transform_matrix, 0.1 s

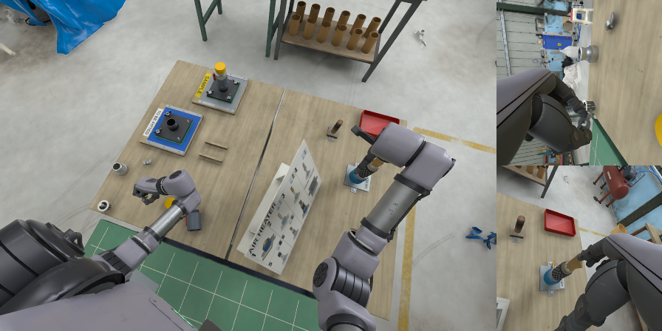R 621 -128 317, -13 -4 -99, 94 -33 -11, 96, tips 15 -12 123, 26 105 124, 5 106 125, -16 106 122, -40 102 103. L 132 464 97, -73 14 -67, -11 -99 -8, 6, tips 15 -29 124, 21 -57 125, 5 -44 67, -12 -42 59, -27 -39 54. Base. Camera 206 32 924, 30 21 -93, 57 -82 0
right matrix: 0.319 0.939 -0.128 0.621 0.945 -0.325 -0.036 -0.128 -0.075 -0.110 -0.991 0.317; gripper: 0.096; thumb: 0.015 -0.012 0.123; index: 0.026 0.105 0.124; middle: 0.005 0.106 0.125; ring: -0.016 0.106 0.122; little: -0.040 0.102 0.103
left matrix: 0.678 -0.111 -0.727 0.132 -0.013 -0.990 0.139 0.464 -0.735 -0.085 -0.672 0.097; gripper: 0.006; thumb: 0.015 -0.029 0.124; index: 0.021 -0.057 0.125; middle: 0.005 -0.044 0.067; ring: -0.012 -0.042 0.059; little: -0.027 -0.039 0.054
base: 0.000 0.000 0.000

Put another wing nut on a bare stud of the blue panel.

right matrix: 0.319 0.939 -0.127 0.621 0.945 -0.326 -0.036 -0.128 -0.075 -0.109 -0.991 0.317
left matrix: 0.671 -0.112 -0.733 0.132 -0.002 -0.989 0.149 0.464 -0.741 -0.099 -0.664 0.112; gripper: 0.000; thumb: 0.016 -0.038 0.122; index: 0.020 -0.048 0.122; middle: 0.005 -0.044 0.064; ring: -0.012 -0.042 0.057; little: -0.027 -0.040 0.053
